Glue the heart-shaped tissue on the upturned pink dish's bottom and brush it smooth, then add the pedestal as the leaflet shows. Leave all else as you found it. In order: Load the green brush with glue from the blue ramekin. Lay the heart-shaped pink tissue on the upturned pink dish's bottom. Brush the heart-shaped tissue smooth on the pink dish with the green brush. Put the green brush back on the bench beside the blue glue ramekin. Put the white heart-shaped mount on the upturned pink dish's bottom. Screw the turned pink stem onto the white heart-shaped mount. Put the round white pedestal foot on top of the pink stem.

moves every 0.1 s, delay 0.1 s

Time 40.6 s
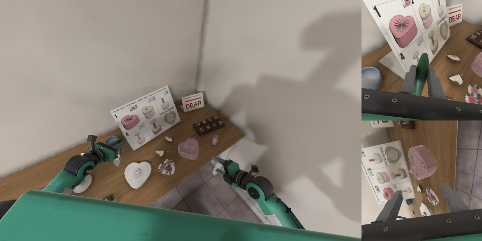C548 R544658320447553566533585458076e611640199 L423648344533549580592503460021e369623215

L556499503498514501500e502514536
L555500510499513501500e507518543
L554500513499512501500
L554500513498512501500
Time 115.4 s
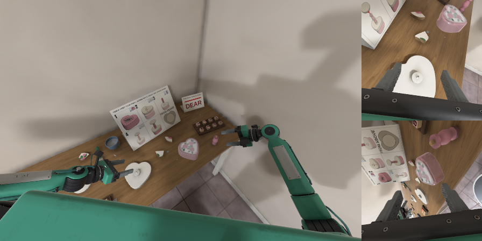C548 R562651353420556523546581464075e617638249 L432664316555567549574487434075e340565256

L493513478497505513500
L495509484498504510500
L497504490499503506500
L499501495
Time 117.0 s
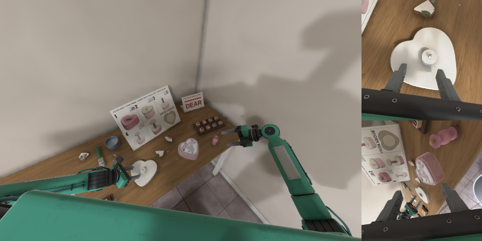C548 R562651354420556523547581464075e617638249 L437685317543580543570500429056e345590257

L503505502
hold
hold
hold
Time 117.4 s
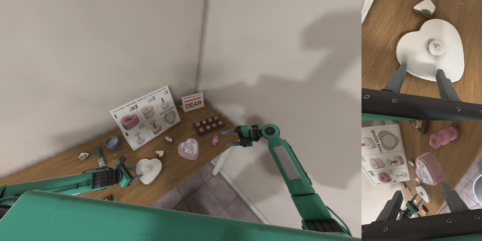C548 R562651353420556523547581464075e617638249 L438688318543580543570500429056e347593257

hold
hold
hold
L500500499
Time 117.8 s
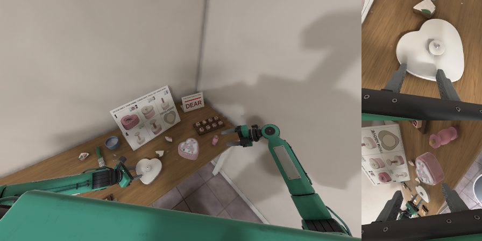C548 R562651353420556523546581464075e617638249 L438688318543580543570500429056e347593257

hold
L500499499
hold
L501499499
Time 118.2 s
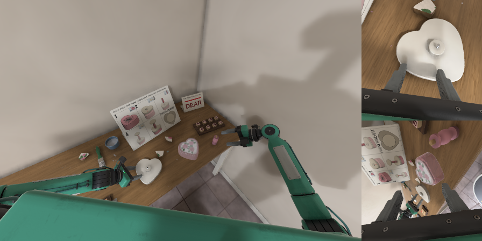C548 R562651354420556523546581464075e617638249 L438688318543580543570500429056e347593257

L508497499
L516494500
L521493501
L523495503
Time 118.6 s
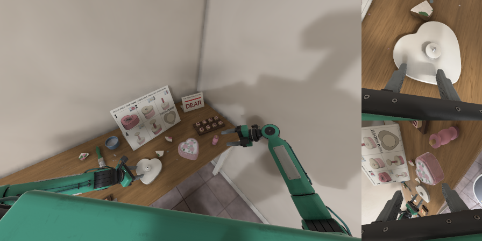C548 R562651354420556523547581464075e617638249 L442687319543579543570500429056e348595258

L520498507
L516502510
L513504511
L510504509
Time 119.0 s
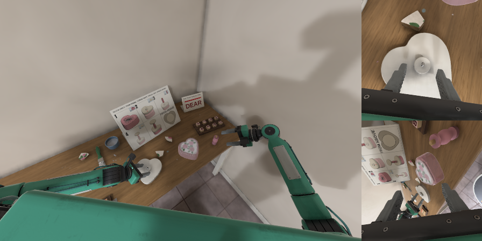C548 R562651354420556523546581464075e617638249 L450686322543579543570500429056e351602261

L506502504
hold
L500499499
hold
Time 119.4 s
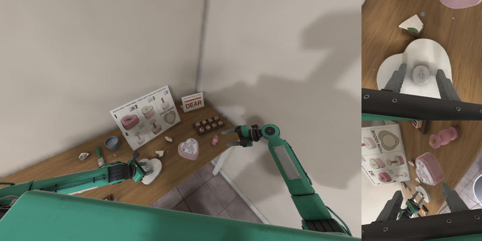C548 R562651353420556523546581464075e617638249 L453687324543580543570500429056e354606263

hold
L500501500
L500503500
L500504499
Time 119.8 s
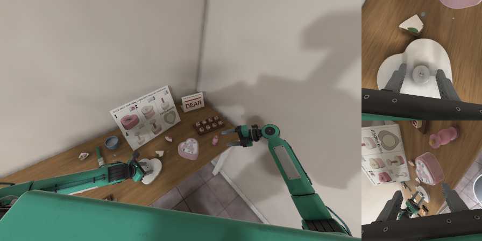C548 R562651353420556523546581464075e617638249 L453688325543580543570500429056e354606263

L500505498
L500504499
L500499499
hold
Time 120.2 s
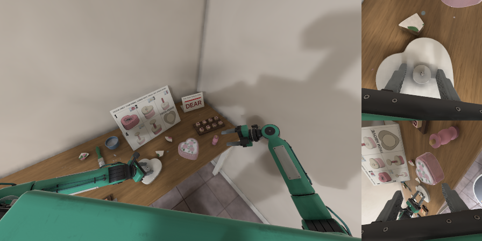C548 R562651354420556523546581464075e617638249 L453689325544579543570500429056e354606263

hold
hold
hold
hold
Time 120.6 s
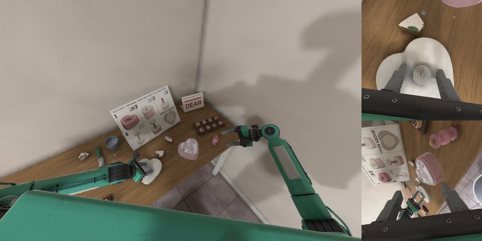C548 R562651353420556523546581464075e617638249 L453689325543580543570500429056e354606263

hold
L500498499500500500460
L500498499500500500460
L500499499501500500460
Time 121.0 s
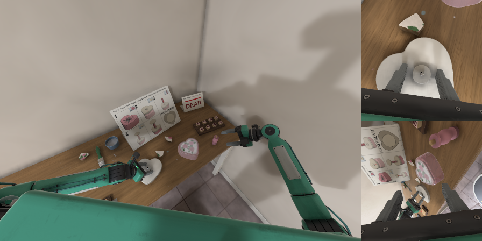C548 R562651353420556523546581464075e617638249 L453689325543580542570500429044e354606263

L500500499501500500490
L501500499500500500490
L501500499500500500490
hold
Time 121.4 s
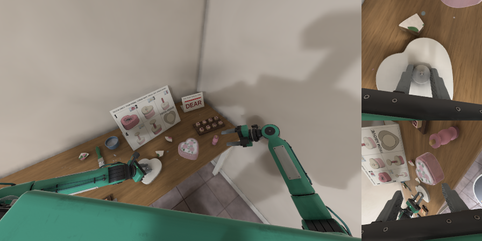C548 R562651353420556523546581464075e617638249 L453689325543579543570500429032e354606263

hold
hold
hold
L500490499
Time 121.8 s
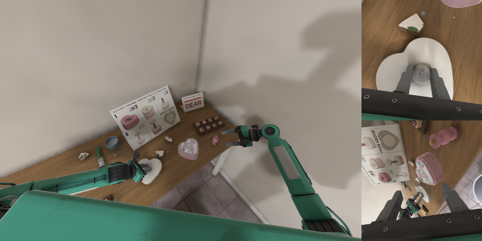C548 R562651353420556523546581464075e617638249 L453689325543579543570500429032e354606263

L500480499
L503473501
L508471504500499500500
L519473513500495500500
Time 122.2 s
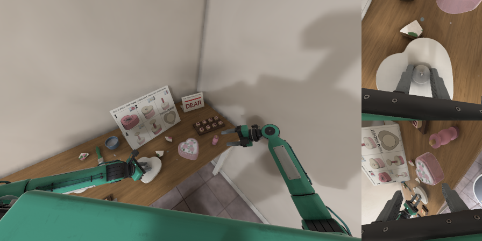C548 R562651353420556523546581464075e617638249 L453681325543579543570500429032e352603264

L530478520499492500500
L537483525499490501500
L541485527500490501500
L542488527500489500500e547543524
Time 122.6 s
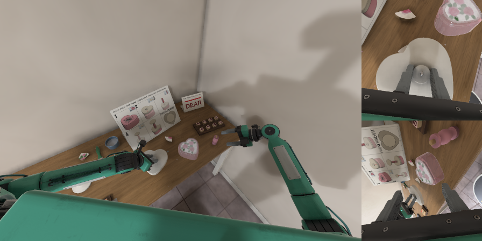C548 R562651354421556523547581464075e617638249 L465672333538580546578500437032e361612271

L543490525500488500500
L544492523501488500500
L546495523501488500500
L546498521501488500500
